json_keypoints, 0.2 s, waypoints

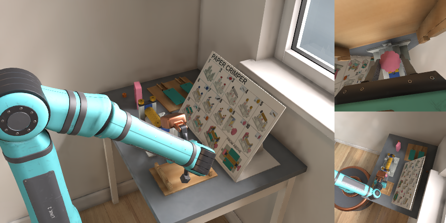R 505 65 54, 25 84 -48, -96 29 1, 52. Camera -137 -618 903, 55 59 -60, 73 -68 0
{"arm": {"points": [474.5, -35.6, 110.7, 539.6, 54.9, 53.3, 470.7, 76.1, 53.9]}}

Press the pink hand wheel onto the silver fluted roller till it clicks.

{"arm": {"points": [474.2, -37.4, 109.9, 534.3, 54.9, 53.1, 474.7, 73.1, 53.8]}}
